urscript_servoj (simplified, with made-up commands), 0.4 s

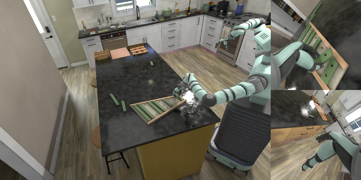R joints 144 76 -94 126 -112 104 -125, 378 -156 342, 0 0 -100, 98 -20 0, 81, tips 13 -10 103, 18 89 104, 3 90 105. L joints 58 63 -48 100 84 -121 136, 546 350 63, 1 -1 -100, -59 -81 0, 22, tips 13 -21 104, 18 -55 106, 3 -56 105. Torso joints 272. Base. Camera 95 1329 976, 56 -56 -61, -77 -63 -12
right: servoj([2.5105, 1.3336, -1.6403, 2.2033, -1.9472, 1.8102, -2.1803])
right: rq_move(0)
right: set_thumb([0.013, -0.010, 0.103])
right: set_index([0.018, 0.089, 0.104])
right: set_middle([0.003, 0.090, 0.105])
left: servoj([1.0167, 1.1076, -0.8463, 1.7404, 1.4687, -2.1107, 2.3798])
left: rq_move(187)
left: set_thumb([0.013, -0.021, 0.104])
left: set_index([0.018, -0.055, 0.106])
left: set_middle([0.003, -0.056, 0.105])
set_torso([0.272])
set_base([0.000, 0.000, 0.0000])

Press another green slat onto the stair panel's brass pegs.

left: servoj([1.0796, 1.0463, -0.9243, 1.5956, 1.6048, -2.2870, 2.7213])
left: rq_move(234)
left: set_thumb([0.014, -0.033, 0.102])
left: set_index([0.017, -0.047, 0.104])
left: set_middle([0.003, -0.054, 0.104])
set_base([0.000, 0.000, 0.0001])
